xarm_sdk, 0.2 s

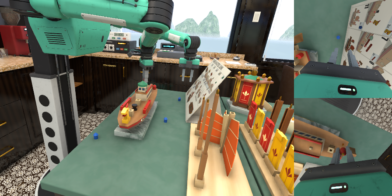R 348 182 939, 0 0 -100, -53 85 0, 20. L 582 264 948, 0 0 -100, 100 3 0, 33. Base. Camera 586 -742 1200, -22 91 -36, 97 25 4
right.set_servo_cartesian([347.7, 181.8, 939.1, 179.8, -0.1, -148.3])
right.set_gripper_position(155)
left.set_servo_cartesian([582.3, 263.6, 947.6, -179.8, -0.3, 91.5])
left.set_gripper_position(252)
base.move(0.0, 0.0, 0.0)

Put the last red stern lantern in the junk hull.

right.set_servo_cartesian([348.7, 181.4, 930.2, 179.8, 0.0, -148.2])
right.set_gripper_position(0)
left.set_servo_cartesian([582.2, 263.9, 947.7, -179.9, -0.3, 91.5])
